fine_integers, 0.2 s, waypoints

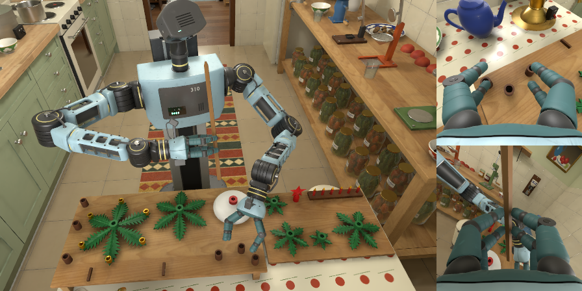R 428 30 342, 7 100 -4, 85 -4 53, 7, tips 19 -13 130, 19 10 130, -19 10 130, -19 -13 131. L 649 49 136, 62 -54 -58, -66 -75 0, 69, tips 19 43 131, 19 -42 131, -19 -42 131, -19 42 131. Base. Camera 1089 -117 948, -72 18 -67, 26 97 -2
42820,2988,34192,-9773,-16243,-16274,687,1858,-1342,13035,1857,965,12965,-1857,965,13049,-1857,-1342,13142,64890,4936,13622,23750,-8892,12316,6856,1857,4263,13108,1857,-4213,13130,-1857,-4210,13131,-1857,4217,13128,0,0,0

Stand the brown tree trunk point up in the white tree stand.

44937,4573,29859,-11965,-13482,-14892,0,1858,89,12405,1857,-941,12061,-1857,-1166,11942,-1857,1219,11785,64908,4944,13607,23740,-8882,12318,6825,1857,4220,13081,1857,-4245,13151,-1857,-4242,13153,-1857,4249,13149,-20,-11,-1
